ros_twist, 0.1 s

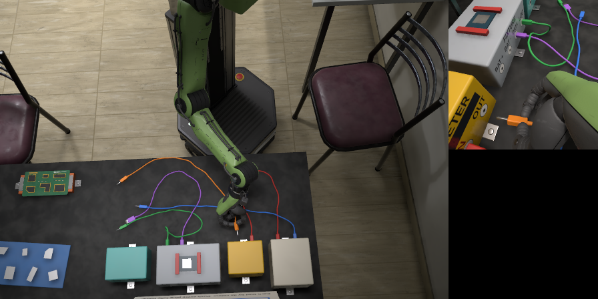R 513 -492 34, 62 -11 -77, -64 -65 -42, 1, tips 18 34 106, 20 55 108, 7 45 63, -10 43 55. Base. Camera 711 -725 1471, -27 26 -93, 73 68 -2

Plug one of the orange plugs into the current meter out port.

twist: {linear: {x: -0.004, y: -0.002, z: 0.002}, angular: {x: 0.02, y: 0.00, z: -0.06}}
gripper: {position: 0.001}
thumb: {thumb_x: -0.009, thumb_y: -0.050, thumb_z: 0.029}
index: {index_x: -0.012, index_y: 0.028, index_z: 0.029}
middle: {middle_x: 0.000, middle_y: 0.000, middle_z: 0.000}
ring: {ring_x: 0.000, ring_y: 0.000, ring_z: 0.000}
cmd_vel: {linear: {x: 0.000, y: 0.000}, angular: {z: 0.00}}
